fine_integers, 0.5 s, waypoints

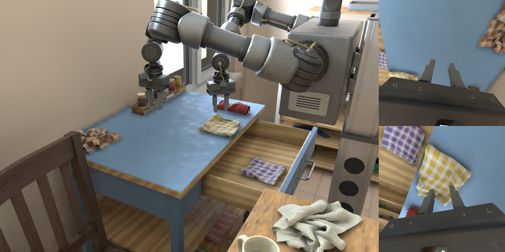R 424 -11 852, -1 -2 -100, 72 69 -2, 36. L 585 233 922, 0 0 -100, 100 1 0, 34. Base. Camera -115 1179 1385, 46 -78 -43, -87 -50 -1
42420,-1052,85202,-12292,-28859,311,3617,58519,23306,92150,-22144,-22271,-45,3389,0,0,0

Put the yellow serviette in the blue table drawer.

42260,3635,82809,-3054,-31253,404,3617,58482,23289,92173,-22145,-22271,-42,3311,-3,0,3
